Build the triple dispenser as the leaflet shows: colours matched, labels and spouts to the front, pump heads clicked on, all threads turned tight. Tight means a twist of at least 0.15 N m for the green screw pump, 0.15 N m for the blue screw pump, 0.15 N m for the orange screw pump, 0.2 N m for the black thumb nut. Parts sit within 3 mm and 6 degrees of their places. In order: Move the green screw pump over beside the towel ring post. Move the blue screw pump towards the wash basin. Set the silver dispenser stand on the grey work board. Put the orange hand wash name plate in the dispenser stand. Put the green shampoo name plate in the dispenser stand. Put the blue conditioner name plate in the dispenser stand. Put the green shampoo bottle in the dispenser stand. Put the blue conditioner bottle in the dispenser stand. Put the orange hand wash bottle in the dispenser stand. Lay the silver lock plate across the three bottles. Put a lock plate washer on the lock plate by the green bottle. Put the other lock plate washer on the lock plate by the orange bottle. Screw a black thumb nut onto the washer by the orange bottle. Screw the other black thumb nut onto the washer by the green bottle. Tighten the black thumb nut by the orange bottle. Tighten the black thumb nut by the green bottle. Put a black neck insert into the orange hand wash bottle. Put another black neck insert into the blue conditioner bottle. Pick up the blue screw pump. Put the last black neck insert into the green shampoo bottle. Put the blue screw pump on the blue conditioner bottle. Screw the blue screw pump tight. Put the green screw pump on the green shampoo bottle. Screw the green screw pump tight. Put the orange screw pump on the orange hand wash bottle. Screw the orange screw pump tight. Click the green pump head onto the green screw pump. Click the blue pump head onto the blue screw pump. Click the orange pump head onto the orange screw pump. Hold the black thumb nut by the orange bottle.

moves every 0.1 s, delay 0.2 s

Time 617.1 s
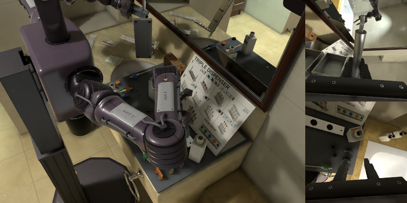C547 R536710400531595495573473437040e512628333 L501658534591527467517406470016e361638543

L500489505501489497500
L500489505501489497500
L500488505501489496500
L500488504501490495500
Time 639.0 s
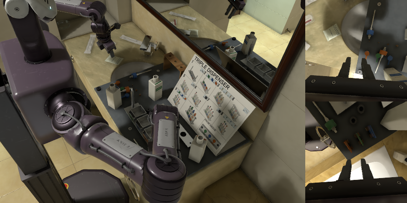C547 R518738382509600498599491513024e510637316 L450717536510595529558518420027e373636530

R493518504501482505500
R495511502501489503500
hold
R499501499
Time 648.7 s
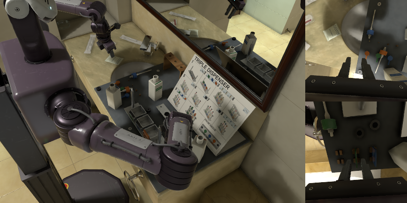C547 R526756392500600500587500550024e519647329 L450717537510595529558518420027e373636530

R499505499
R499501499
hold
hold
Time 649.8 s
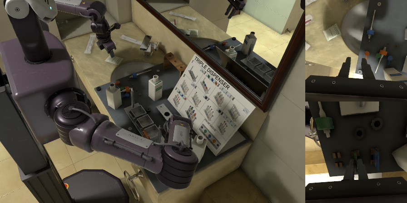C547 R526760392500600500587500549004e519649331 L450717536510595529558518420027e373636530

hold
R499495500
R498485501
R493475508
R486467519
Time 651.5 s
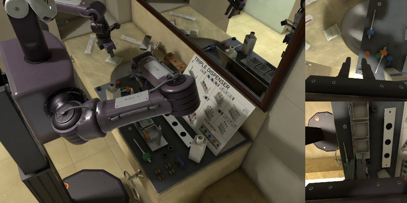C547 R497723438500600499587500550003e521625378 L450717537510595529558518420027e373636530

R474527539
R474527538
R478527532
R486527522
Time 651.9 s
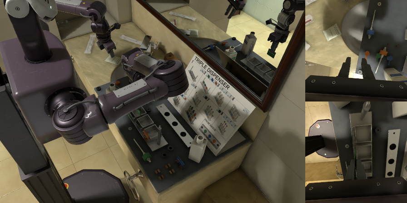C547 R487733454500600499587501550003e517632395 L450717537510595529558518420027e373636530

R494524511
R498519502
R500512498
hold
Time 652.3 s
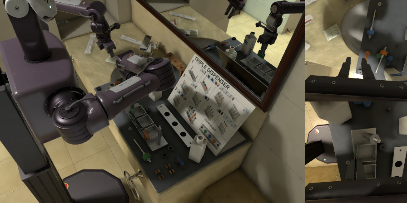C547 R480745465500600500587500550003e510640407 L450718537511595529558517420027e373636530

R499500499
hold
hold
R500501499
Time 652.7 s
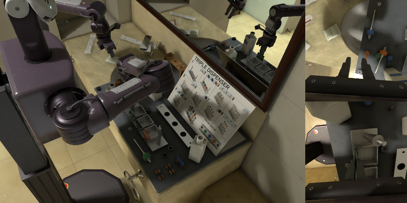C547 R480748465500600500587500550003e510642408 L450717537511595529558518420027e373636530

R500503500
R499504500
hold
R501501499
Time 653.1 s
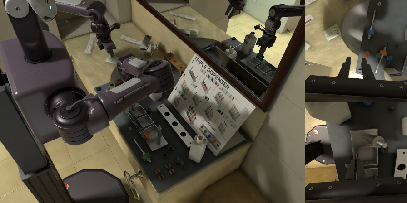C547 R480749466500600500587500550003e510643408 L450717537511595529558517420027e373636530

hold
R501500499
hold
R500501499
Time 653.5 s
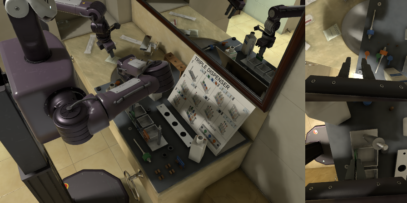C547 R481750466500600500587500550003e509644408 L450717537511595529558517420027e373636530

R500502499
R500503499
R500505498
R500506498
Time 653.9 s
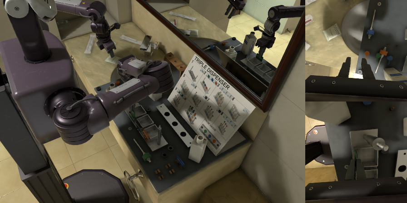C547 R481751466500600500587500550003e509644408 L450717537511595529558517420027e373636530

hold
hold
hold
R499499499
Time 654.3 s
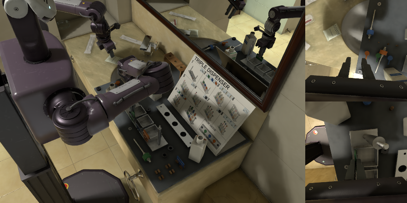C547 R481751466500600501587500550003e510644408 L450717536511595529558518420027e373636530

R499494499
R499490499
R500489498
R499494498
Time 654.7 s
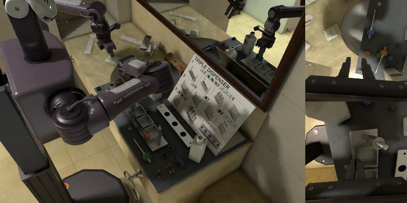C547 R481750466500600500587500550003e509644408 L450718537510595528558517420027e373636530

R499500498
R499502499
hold
hold
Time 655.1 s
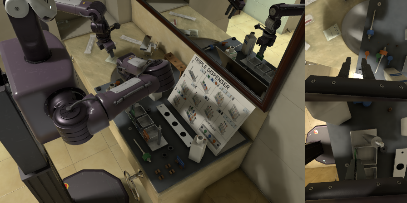C547 R481748466500600500587500550003e510642408 L450717537511595529558517420027e373636530

hold
hold
hold
R500499498
hold
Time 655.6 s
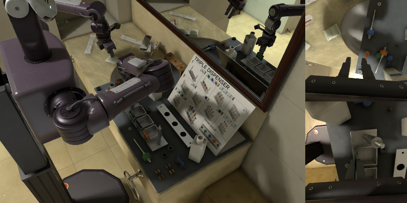C547 R481748466500600500587500550003e510642408 L450717537511595529558517420027e373636530

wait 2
R499502498
R499504497
R500504498
R500502499
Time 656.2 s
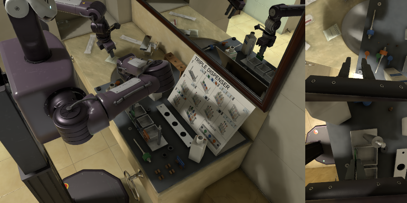C547 R480749465500600500587500550003e510643408 L450717537511595529558517420027e373636530

R501501499
hold
R501500499
hold
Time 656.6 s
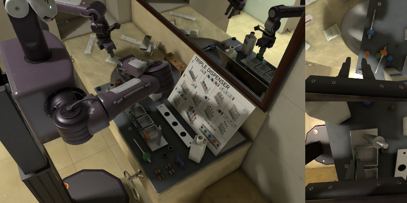C547 R481750465500600500587500550003e510643408 L450717537511595529558517420027e373636530

R500501499
hold
R500501499
hold
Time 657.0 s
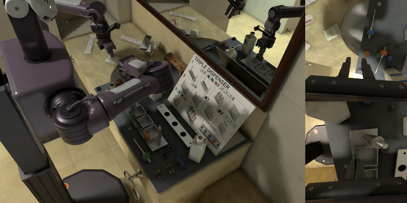C547 R481751466500600500587500550003e510644408 L450717537511595529558517420027e373636530

R500501499
R501501498
R500502498
R500504499
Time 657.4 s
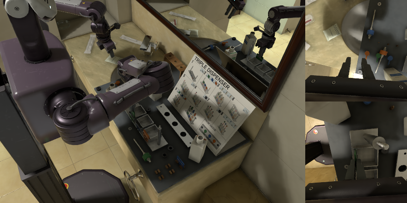C547 R481751466500600500587500550003e509644408 L450717537511595529558517420027e373636530

hold
hold
hold
R500504499
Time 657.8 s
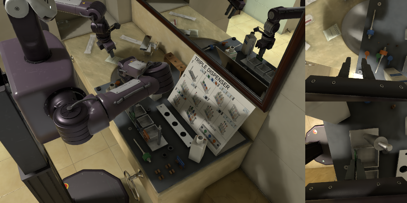C547 R481752465500600500587500550003e509645408 L450717537511595529558517420027e373636530

R499509498
R499510498
R499509498
R500505498
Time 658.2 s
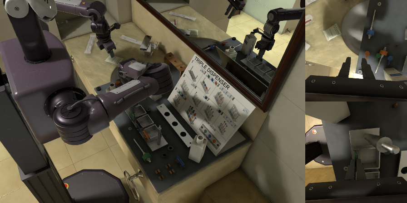C547 R481755465500600500587500550003e509646409 L450717537511595529558517420027e373636530

R500501498500500500511
hold
hold
hold
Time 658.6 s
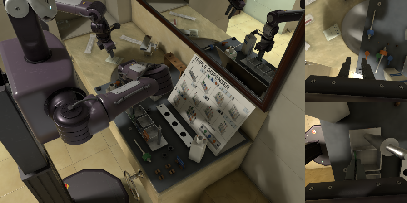C547 R481757465500600500587500550003e509648409 L450717537511595529558517420027e373636530

hold
R499499499
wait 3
R501489498
R504478495501500500510
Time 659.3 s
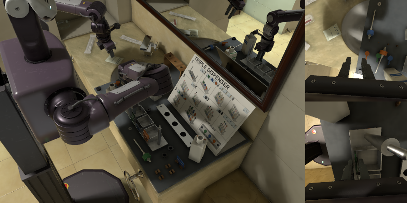C547 R481757465500600500587500550014e509648409 L450717537511595529558517420027e373636530

R512471484503500501500
R520467473504500502500
R526465467505500503500
R528465465505500504500
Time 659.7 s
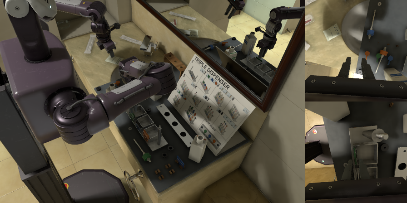C547 R483749463499600502587499550015e513642403 L450718537511595528558517420027e373636530

R528466464505499503500
R528466465504499503500
R528468465504500503500
R529471463505500503500e499486438
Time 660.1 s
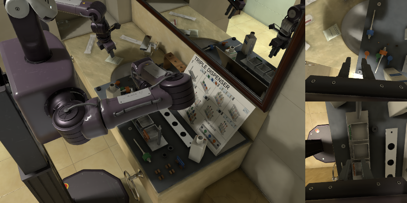C547 R496734448495599510586499550024e523632378 L450717536510595529558517420027e373636530

R532481460506500504500e494494438
R534493458506500504500
R533509459505500504500
R531522461505500503500
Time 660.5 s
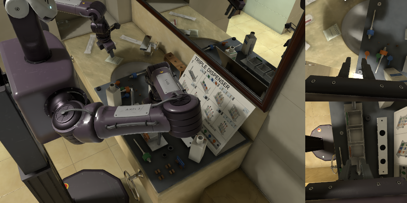C547 R509722432490598518586499550024e523627349 L450718537511595528558517420027e373636530

R530529464505500503500
R529531465505500503500
R529532465505500503500e491522477
R528532464505500503500e493518483
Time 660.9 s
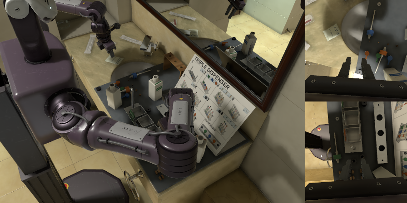C547 R523730415485595526586500550024e518634329 L450717536511595529558517420027e373636530

R526530467505500502500
R523526471504500502500
R516519479503500501500
R510511488502500500500
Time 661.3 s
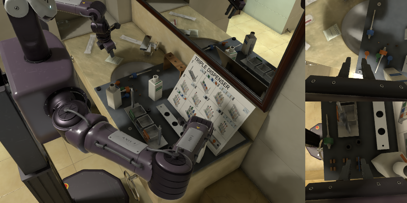C547 R537745398480592534586500551024e514643321 L450717536510595529558518420027e373636530

R504504494
hold
R499499500
hold
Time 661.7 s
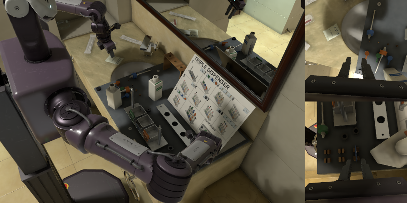C547 R541750393479591537586500551024e514644320 L450717536510595529558518420027e373636530

hold
hold
hold
R499499501
hold
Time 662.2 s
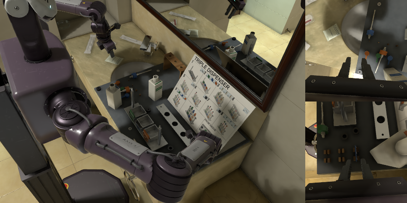C547 R541750393479591537586500551024e514644320 L450717536510595529558518420027e373636530

hold
R499500499
hold
R498502501
R496508503500501500500
R495513506
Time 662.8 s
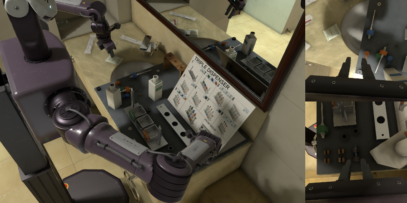C547 R541750394479591537586500551024e514644321 L450717536510595529558518420027e373636530

R495517508
R495516507
R496513505
R498507503
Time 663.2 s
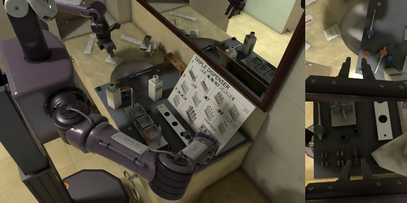C547 R539756396479591536587500550024e516647324 L450717536510595529558518420027e373636530

R498502500
hold
hold
hold
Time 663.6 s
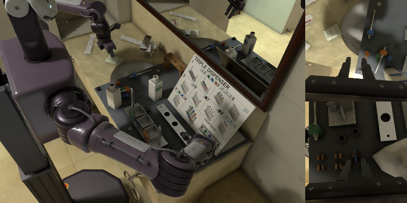C547 R539759398479591537587500550024e517648325 L450717536510595529558518420027e373636530

R500499500500501500476
hold
hold
hold
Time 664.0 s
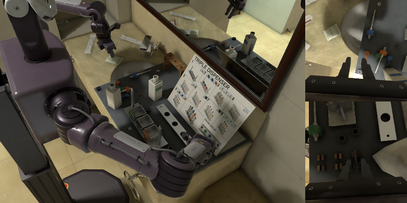C547 R539759398479591537587500549024e517648325 L450717536510595529558518420027e373636530

hold
hold
hold
hold
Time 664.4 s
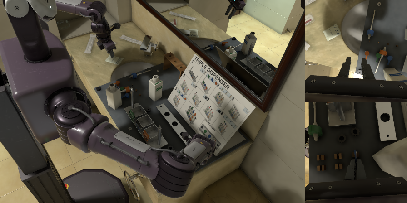C547 R539759398479591537587500549003e517648325 L450717536510595529558518420027e373636530

R498494500
R495484501
R485479507
R468480517500499501500
R456482525
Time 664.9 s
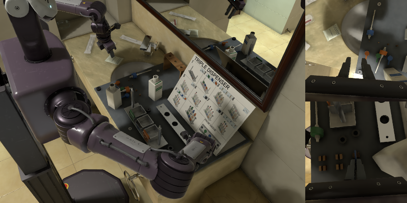C547 R538756398480591537587499549003e516647324 L451717536510595529558518420027e373636530

R450484528500500500500e502496503 Le503498500
R448486529
R448485529
R448485529
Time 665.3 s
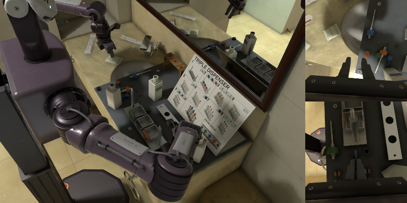C547 R518748410479591537587500550003e515645323 L450717537511595529558518420027e373636530

R448486529
R447486528
R448485528e516498539
R455487529 Le502503501
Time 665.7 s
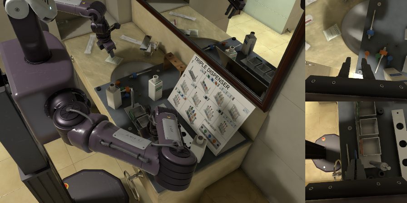C547 R498742421479591536587500550003e519645329 L450717536511595529558518420027e373635530

R466490530
R488496530
R517504530
R532511525
